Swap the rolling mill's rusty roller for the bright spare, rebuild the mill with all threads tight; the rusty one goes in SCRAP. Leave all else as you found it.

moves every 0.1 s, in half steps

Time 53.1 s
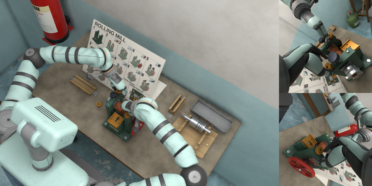C560 R491784392513598518419500558016t511519604i513560605m505536562e545746312 L477785416500600500419500558023t510487605i513440605m505464562e389751438

R491498460t502500500e501490482 L453494514t510489500
R484498457i500499500 L477496529t503496500
R484498455i502492499 L509498533t499500500
R466500487i502489499 L517498540t497502500
R447500533 L515500548
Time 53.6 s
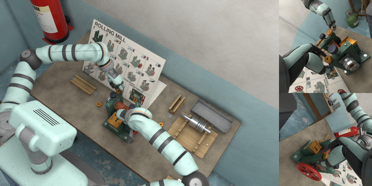C560 R484784385513597519419499558016t513519604i513559605m505536562e545744308 L475784424500600500419500559020t514481604i513433606m505464563e385751438

R474500546i500499500 L535502517i499509499
R513498538 L552500472i500507499
R521494532i499501501 L523494454i500502500
R518496531t492504499 L482494461i500499500
R529498509t491508499 L474498464
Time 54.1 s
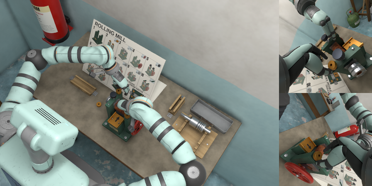C560 R487784395512598518419500558020t514516605i513560606m505536562e543745317 L479784419500600500419500558022t505486604i513440605m505464563e390751438

R540498476t494508499 L479498464t508496500
R518496460t499502500 L464496484t510492500
R491496460t501500500 L453494514t509489500
R486496456t502499500 L478496531t503496500
R484498455t502499500i502493499 L511498532t499500500
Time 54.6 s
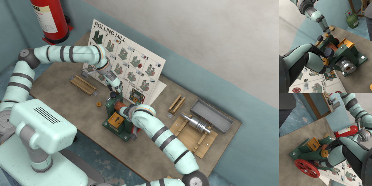C560 R488784385513597519419500558021t512519604i511569606m505536562e546745308 L473784420500600499419501559017t515480604i514436605m505464563e383751439

R465498489i502488498 L517498540
R446498532 L515498548t498501500i499506500
R474500546i500499500 L533500515i500510500
R514498537 L550498471e557492490
R522496531 L523496454i500501500
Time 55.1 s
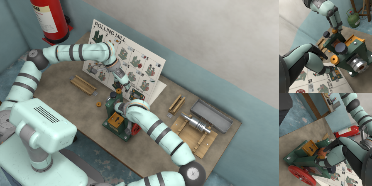C560 R484784392513598518419500559022t520514605i513560605m505536562e544745315 L482784422500600500419500559016t513481604i513441606m505464563e392751437

R516496533t492504500 L482496461
R529498509t491508499 L474498464
R541498475t494508499 L479496464
R518494460t499502500 L464494484t511492500
R489494461t502500500 L453496514t510490500
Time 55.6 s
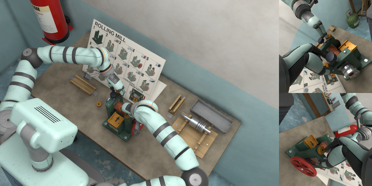C560 R490784390513597519419500558018t510520604i511564606m505536562e545746310 L474784417500600500419500558018t513483605i513440606m505464563e386750438

R483498456 L477498529t504495500
R486498453t502499500 L510498530t499500500
R467498489i502489499 L517498540
R447500533 L515500548
R472498547i500499500 L535500517i499509499
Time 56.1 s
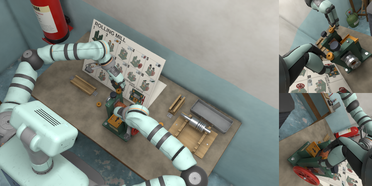C560 R482784388513598518419500558016t513519604i513559605m505536562e545745313 L477784426500600500419500559018t514481604i513438606m505464563e386752438

R511498536 L552498472t499500500
R522496531 L521494455i500501500
R516496533500500500500t492504500 L482494461
R517498517494500505500t491508499 L474498464
R520496490485500511500t494509499 L480498462t508497500
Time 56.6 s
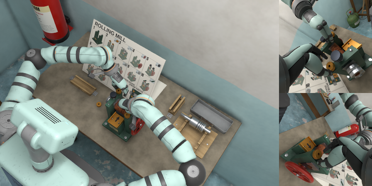C560 R488784395510599513419500559017t511518604i513560605m505536562e544746317 L478784417500600500419500558025t505489604i513440606m505464563e389751438

R509496471479500515500t499503500 L478496479t511492500
R495500469476500518500t502500500 L475496503t510489500
R494500482484500512500 L490500520e491500501
Re497498507 L507502527t500499500
R498500501498500501500 L509502519t498501500
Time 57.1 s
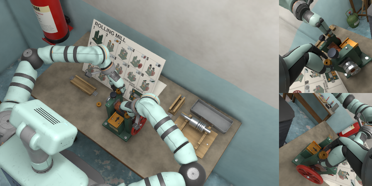C560 R487784390500600500419500558016t513519604i513560605m505536562e544746316 L476785420500600500419500558016t515480604i513440606m505464563e387751438

Lt497502500
hold
R498496497
hold
hold
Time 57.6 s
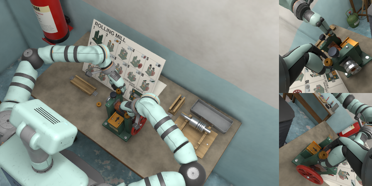C560 R487784390500600500419500558016t513519604i513560605m505536562e544746316 L476785420500600500419500558017t513482604i513440606m505464563e387751438

R498498501
R498498501
hold
hold
R505496506513500491500 L491494487
R512494513524500482500 L482492479
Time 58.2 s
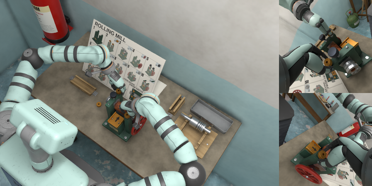C560 R488784392503600503419500558016t513519604i513560605m505536562e544746316 L476785419500600500419500558017t513482604i513440606m505464563e386751438

R520494503524500482500 L475494489
R521496488519500486500 L474496504
R500496480511500492500 L496496515
R480496472 L518498524
R481498460 L517498540
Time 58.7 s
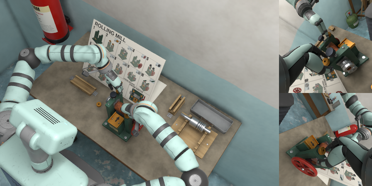C560 R490784389513597518419500559019t513519604i511566606m505536562e545745310 L474784421500600500419500559019t513482604i514435606m505464563e384751438

R486498453 L510498547i499505499
R463498487i502488499 L533498508i500509499
R442498530i502488498 L555498463
R474498539i500497499 L525498457i500501500
R518496531i500501500 L481498467
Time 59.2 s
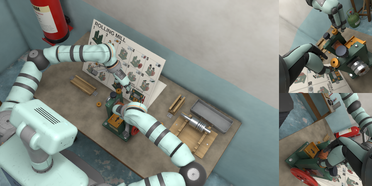C560 R482784390513598517419500558016t515518604i513557604m505536562e544744316 L482784421500600500419500558017t512482604i513441605m505464563e392751437

R522496534 L473496463
R514498537t492502500 L481496460t507498500
R529498509t492508500 L467496489t510491500
R544498473t495510499 L452496522t508488499
R522496462t499504500 L477496529t502495500
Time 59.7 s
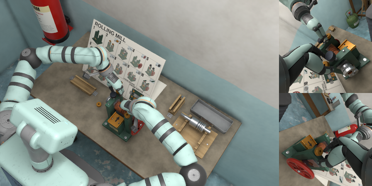C560 R490784393513598518419500558017t511518605i513559605m505536562e545746313 L473784418500600500419500558017t514482604i513440605m505464563e383751439

R487496465t501500500 L510498527t499499500
R482498459t502499500i500499500 L515498541t498501500
R487498455i502493500 L511498549t498501500
R463498490i502488500e496488515 L534498510i500510499
R442498530i501489499e485494568 L556496464e559494489
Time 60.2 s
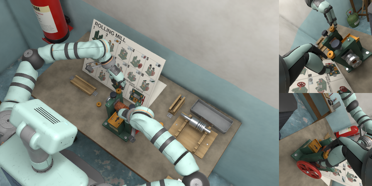C560 R485784385513597518419500559017t512519604i513561606m505536562e545744309 L478784426500600499419500559017t513481604i513439605m505464563e389752438

R474498539i500497500 L524498458i500501500e524492495
R516498533i499501500 L480498465
R522496534 L473496460
R515496538t492502500 L482496459t507498501
R529498509t491509499i500501500 L469498491t510491500
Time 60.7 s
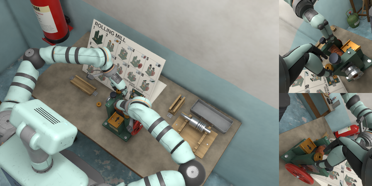C560 R485784395513598517419500559024t515511605i512559605m505536562e543745318 L478784415500600500419500558026t509490605i513440605m505464563e389750438

R544498473t495511499 L453498524t507488500
R522496462t499504500 L477496529t502495499
R488496467t502500500 L509496526t499499500
R482498459 L515498541t498501500
R486498453i502494499 L511498549
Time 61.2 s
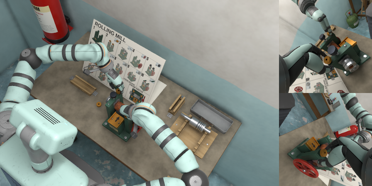C560 R489784387513597518419500559021t512519605i511569606m505536562e546745308 L474784423500600500419500559020t514480605i513432606m505464563e385751438

R465498489i502489499 L534498510t499501500i500510499
R444498531i501489499 L556496464
R475498540i500497500 L524498458i500501500
R516496533i500501500 L480498465
R522496534 L472496461
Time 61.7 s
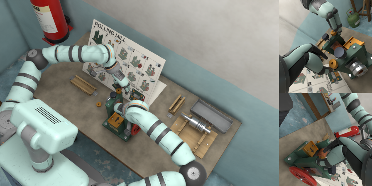C560 R484784391513598517419500559019t519516605i513558605m505536562e544744316 L480784420500600500419500558018t507483604i513440605m505464563e390751438

R514498537t492503500 L481496460
R529498509t492509499 L469496488t510492500
R544498473t495510499 L455498523t508489499e456498505
R522496462t499504499 L476496532t503495500
R488496467t501500500 L510496527t499499500
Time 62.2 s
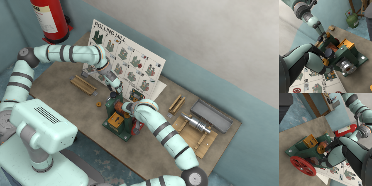C560 R491784391513597518419500559016t510520604i513562605m505536562e545746311 L472784420500600500419500558017t515480604i513438606m505464563e383750439

R482498459t502499500 L515498541
R486498453i501493500 L511498549t498501500i499505499
R463498490i501488499 L533498508i500510499
R442498532i501491499 L555496463i500506499
R475498540i500498500 L524496458i500501500
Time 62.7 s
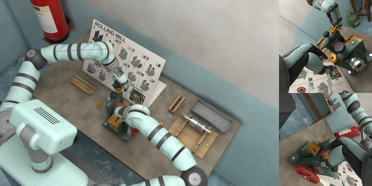C560 R482784388513598518419500558016t512519604i513558605m505536562e544744314 L481784423500600500419500559016t513481605i513441605m505464563e392751437

R518498531i500501500 L479498471i500499500
R522496534 L466496487
R511496536 L474496499500506500500t506499500
R525496507t498507499i500501500 L485498503500530500500t506497500
R544496473t500506500 L494498502500556500500t503498500
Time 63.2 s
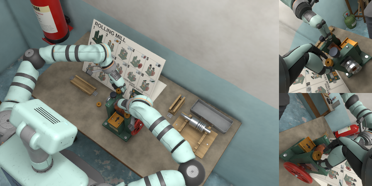C560 R487783395513598517419500558018t512517604i513559605m505536562e544746316 L476784420500600500425500566018t513482604i513440605m505464563e389751438

R523498461t500502500 L500496497500568500500t500499500
R491498464 L502496496500566500500t499500500
R482498459t501499500e504488475 L499498498500540500500
R488498452i501493500
R480496480492500506500i501489500
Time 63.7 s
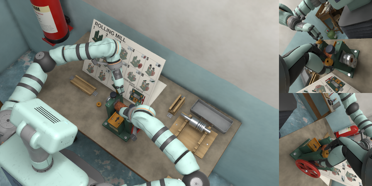C560 R488784385513597518419500558019t513519604i513565606m505536562e546744306 L476784421501600500461501592017t513481604i513440605m505464563e399753436

R474496519484500512500i501491499 L499496496
R491498539477500516500i500498500
R510500537474506519500i500501500
R511498522484532512500
R502496503495562504500
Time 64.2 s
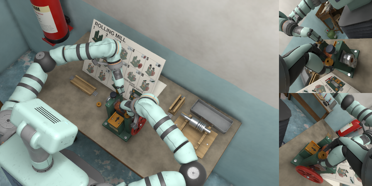C560 R487784391500600499426501567016t513519604i513559605m505536562e544744315 L477784421500600500460500592017t513481604i513440605m505464563e399753436

R498494494502576499500
R496494495502572499500
R497496500501544502500
hold
R500498500500502500500
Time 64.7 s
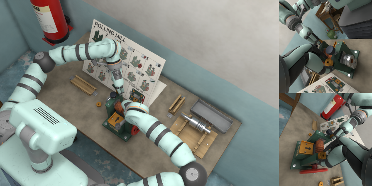C560 R487783391499600500465500594016t513519604i513560605m505536562e543737313 L476784420500600500460500592017t513481604i513440605m505464563e399753436

hold
hold
hold
hold
hold
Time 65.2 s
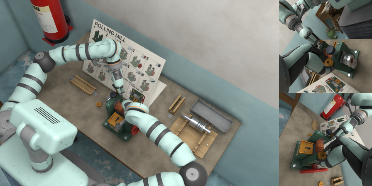C560 R487783391500600500465500594016t513519604i513560605m505536562e543736313 L476784420500600500460500592017t513481604i513440605m505464563e399753436

L496498498
R498498497
hold
hold
hold
Rt500505500i500495500 Lt500495500i500504500
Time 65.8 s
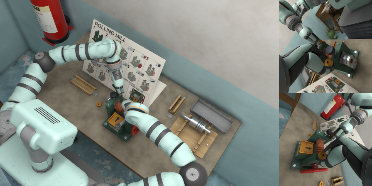C560 R487783390500600500465500594016t513519604i513560605m505536562e543737312 L476784420500600500460500592017t513481604i513440605m505464563e399753436

hold
Ri500495500 Li500505500
Rt500499500i500499500 Lt500501500i500505500
Rt500505498i501494498m500500499 Lt500498499i500503499
Rt501512497i502488496m500500497 Lt500491498i501508498m500500498
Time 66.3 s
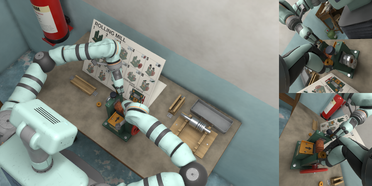C560 R487783390500600500465500594011t513522604i513556605m505536562e543737312 L476784420500600500460500592012t513478604i513444605m505464563e399753436

Rt501516496i502484495 Lt501484496i502513496m500500497
Rt501515496m500500497 Lt501484495i502515495
R497496500500482500500m500500497 L499496498500480500500t501484495i502515495m500500497
R499496498500448500500i502485495 L499496498500446500500i502516495m500500497
R499498498500426500500m500500497 L499498498500422500500e442486512
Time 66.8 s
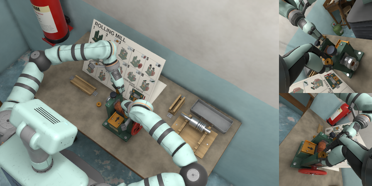C560 R487783390500600499442500582009t513524604i513555605m505536557e544739313 L476784420500600500437500578009t512476604i513445605m505463558e394753437

R497498500500420500500 L499496498500414500500t502484495m500500497
R499498498500418500500 L499496498500414500500
R499498498501416502500m500500498 L499498498499416498500
R499496498501416502500 L499496498499414498500m500500498
R499496498502418499500 L499496498500414500500
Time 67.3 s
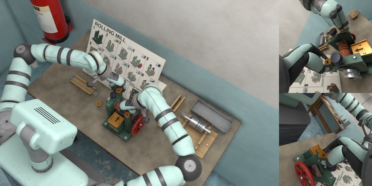C560 R487783391500600500401500517009t513523604i513555605m505537554e542749323 L476784420499600500400500506009t513476604i513445605m505463555e382743438

R496496498502438499500m500501498 L499494498502434499500
R498492497500472500500 L499490498500468497500m500499498
R499490498 L498490497
hold
L499496498
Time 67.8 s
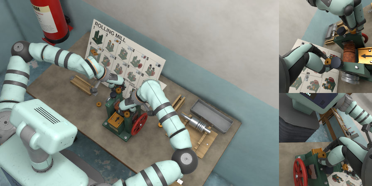C560 R487782391500600500400500496010t513523604i513555605m505538553e539749329 L476783420501600500401501484010t513476604i513445605m505462553e381737437

hold
hold
hold
R499480496 L499478498
R499466496 L497460500
R501468492500504500500 L493458500500506500500
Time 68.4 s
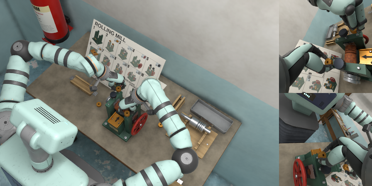C560 R487779390500600500400500496010t513523604i513555605m505538553e539747329 L476779420501600500401501484010t513476604i513445605m505462553e381735436

R505478484500510500500 L489466505500514500500
R514502472500520500500 L483492515500522500500
R521526460500530500500 L478520521500532500500
R527540448500538500500 L472538526501540502500
R530548443500542500500 L467548529500546500500
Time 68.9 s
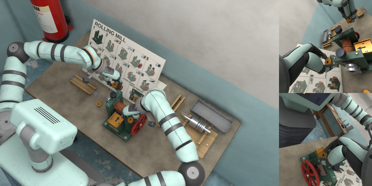C560 R491782382500600500402500519010t513523604i513555605m505538553e545748315 L471780425500600500400500509010t513476604i513445605m505462553e375741438

R531556440500542500500e520512401 L465556530500548500500
R528564443498540501500e512510407 L465562530500548500500
R524574451497536500500t503515495 L467574529501544502500t500484495
R519582461499530498500 L473588527501538502500
R514588472500520500500 L480596520500530500500
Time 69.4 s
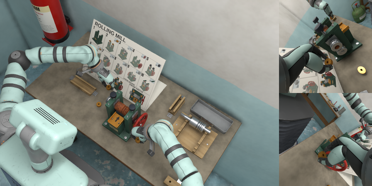C560 R499802368500600500415500553010t514524604i513555605m505538553e548753291 L462800434500600499413500549010t512476604i513445605m505462553e371757439

R509588481500512500500 L485596513502520499500
R503586488500508500500 L490594507503512500500
R501576494 L494584502
R499556498 L496564498
R499536498t500515496 L498542497
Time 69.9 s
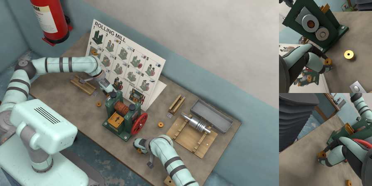C560 R501825366499600500419500558010t514524604i513555605m505538553e547764288 L460825436500600500419500558010t512476604i513445605m505462553e372772437

R498516497 L499518498
L499502498
hold
hold
hold
hold
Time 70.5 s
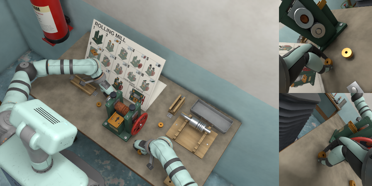C560 R500827365500600500419500558010t513523604i513555605m505538553e547765288 L460827436500600500419500558010t512476604i513445605m505462553e372773437

R500498500
L500498500
hold
hold
Rt501511497i501489497 Lt502488497i502512497
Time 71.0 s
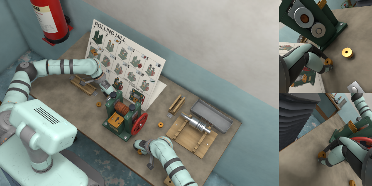C560 R501827365500600500419500558010t513523604i513555605m505538553e547765289 L461828436500600500419500558010t512476604i513445605m505462553e373773437

R498496501500498500500t500504499i500496499 Lt501496499i501504499
Rt500499500i500501500 Lt500501500i500499500
R499496498500502500500t500499500 L499494498t500501500i500499500
R499482498t500498500i500502500 L499482498t500502500i500498500e502486503
R499464498t500498500i500502500 L496466498t500502500i500498500
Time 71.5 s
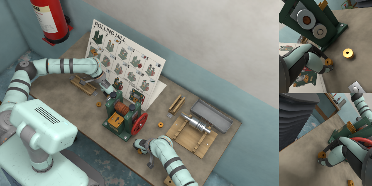C560 R501825366499600500419500559014t513521604i513557605m505538553e547764289 L461825436500600500419500558014t512478604i513442605m505462553e373772437

R504448495t500497500i500503500 L494448502t500504500i500497500
R506440491t500497500m500499503 L489438505m500501503
R511450487i500502500m500499506 L486450508i500498500m500500505
R512468489m500498506 L484468509m500500505
R508484494i500501500m500500505 L489482505m500500505
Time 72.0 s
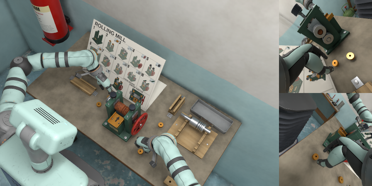C560 R503813364500600500419500559017t513518604i513560605m505536558e547757285 L458814438500600500419500558018t512482604i513439605m505463557e370765438

Rm500500504 Lt501501500m500500505
Rm500501503
hold
Lm500500501
Rm500500501 Lt500503501i500496501m500500504
Lt500511502i501487502m499498518
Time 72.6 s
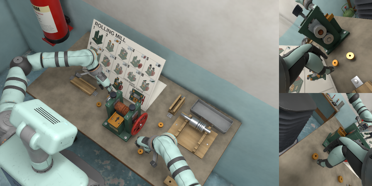C560 R504813364499600500419500559018t513518604i513561605m505537562e547756284 L458813438500600500419500558020t513483604i513438606m505463562e369765438

Lt500521501i503478500m498480536
Lt500524498i503479498m497454538
Lt500518497i504485497m499455525
Li503492498m500469508
Lm501483500
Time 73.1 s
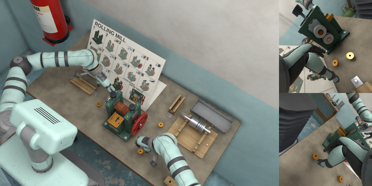C560 R504813364499600500419500559018t513518604i513561605m505536562e547756284 L458814438500600500419500558081t513509604i517412605m503419606e369765438

hold
hold
Rt500496501i500504501m500500504
Rt500488501i501514501m499504519
Rt500479501i502522501m498524537
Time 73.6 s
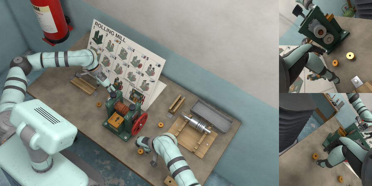C560 R504813364499600500419500559024t513514605i513566606m505536568e547756284 L458814438500600500419500558081t513511603i518411604m504410605e369765438

Rt500476499i505521499m498544537
Rt500482497i504515497m499545523
Rm500533507
Rt500496499m500517500
hold
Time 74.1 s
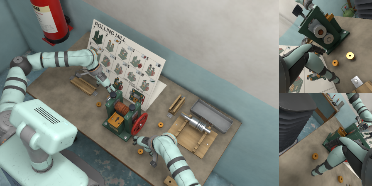C560 R504813364499600500419500559080t513490603i517586605m503587605e547756284 L458814438500600500419500558081t513511603i518411604m504410605e369765438

hold
hold
R499478498t500503501i500499500m500496500 L499480498t500497501i500503501m500503500
R499456498t500508501i500494500m500491500 L499458498t500492501i500508501m500509500
R496434505t500511501i500491500m500487500 L498436497t500489501i500511501m500513500
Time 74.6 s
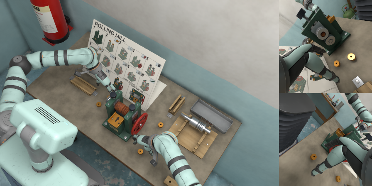C560 R504809364500600500419500558079t513492604i517582606m503586605e547754284 L458809438500600500419500558081t513508604i518414605m504414605e369762438

R493416515t500512500m500487500e500464517 L500418493t500488500i500512500m500513500
R488406531t500511500i501492499m500488500e501466536 L507404485t500488500i500511500m500512500
R481408549t500512500i501491499m500488500e500474562 L511398477t500488500i500511500m500512500
R475416565t500507500i500490500m500495500 L519404461t500497500i500501500m500501500
R471426576t500505500i500495500m500495500 L526414444t500493500i500503500m500501500
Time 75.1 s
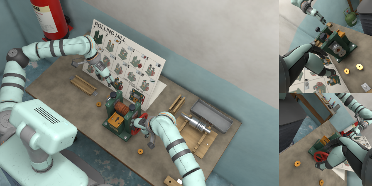C560 R500785375500600499419500558045t513510605i518568605m503568605e547745296 L461784433500600501419500558047t513491604i518431606m504431605e372750439

R472432580t500504500i500496500m500496500 L532428432t500498500i500502500m500502500
R472436577502500499500t500504500 L536440427t500496500i500505500m500505500
R473450569t500501500i500498500m501500500 L533458434t500497500i500505500m500505500
R478470555t500507499i500494499m500498499 L524478445t500497500i500502500m500501500e532484496
R485502538t500501500i500499500m500499500 L517508463t501490499i500506499m500502500e522500499
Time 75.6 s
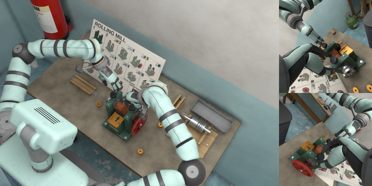C560 R493771395500600499419500558037t513514604i518563605m504565605e542741318 L469771415499600500419499558040t513487605i518435606m504434605e381741438

R491534521t500507499i500496500m500497500 L511538477t500499500i500501500m500501500e510520503
R496560508t500498501i500503501m500501501 L503560490t500494499i500505499m500503499e504534505
R498570501t500498500 L499568496t500503500i500498500m500501500
R499560498i500503500 L499558498t500503500
R498540497 L499540498
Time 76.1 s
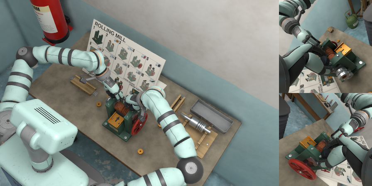C560 R492786398500600500419500558036t513515604i518564606m503564605e543749321 L471786413500600500419500558034t513483604i518437605m504436605e382749439

R498520497 L498518497
hold
hold
hold
Rt500503500i500497500m500497500 Lt500497500i500502500m500502500
Rt500505500i500495500m500495500 Lt500495500i500504500m500505500
